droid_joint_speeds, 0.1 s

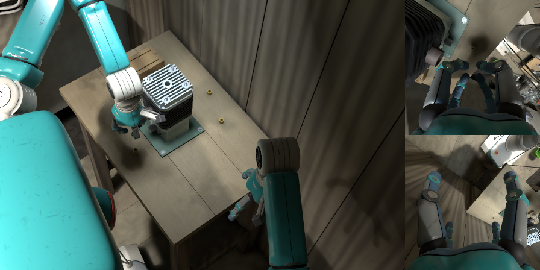R joints 88 46 -50 95 97 -112 -21, 453 -160 318, 0 0 -100, -1 100 0, 126, tips 0 -73 123, 72 0 123, 0 72 123, -72 0 123. L joints 109 68 -111 141 -90 63 -3, 301 234 148, 2 5 -100, -3 -100 -5, 22, tips 0 19 122, 17 0 122, 0 -17 122, -17 0 122. Torso joints 426. Base. Camera 94 -497 1399, 26 43 -86, 89 -45 4

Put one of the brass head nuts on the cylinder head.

[0.00, -0.01, 0.00, 0.00, 0.00, 0.00, 0.00, 0.00, 0.000, 0.000, 0.000, 0.000, 0.000, 0.000, 0.000, 0.000, 0.000, 0.000, 0.000, 0.000, -0.58, -0.40, -0.22, -0.19, -0.89, -0.15, 0.15, 0.79, 0.000, 0.000, 0.000, 0.000, 0.000, 0.000, 0.000, 0.000, 0.000, 0.000, 0.000, 0.000, 0.001, 0.000, 0.000, 0.00]
